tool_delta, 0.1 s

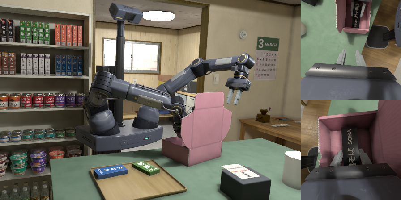R 206 366 1134, 40 86 32, 62 0 -79, 53. L 417 177 1271, -31 91 -26, -63 0 78, 30. Base. Camera 417, 1 14 99, 100 -4 0

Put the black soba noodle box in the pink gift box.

R490500517500500500513 L500500500 B500500500
